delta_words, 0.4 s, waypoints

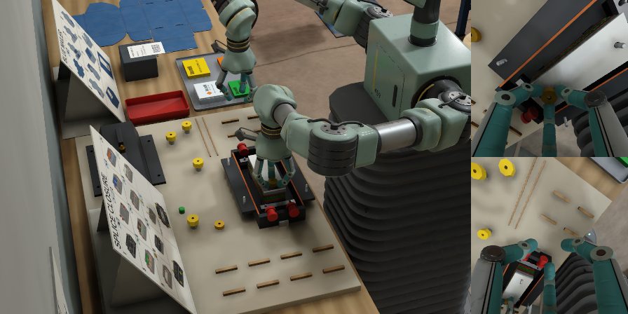R -16 1121 1677, 0 100 0, 97 0 26, 40, tips 0 -28 146, 24 14 147, -24 14 146. L 64 1193 1396, 0 100 0, -9 0 100, 22, tips 0 18 147, 17 -9 147, -16 -10 147. Base. Camera 1291, -2 62 78, 100 2 0

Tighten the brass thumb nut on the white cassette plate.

R right 0 open 1t500500501i500500500m500500500 L right 0 cw 36 close 19t500480489i476514484m525514483 B500500500
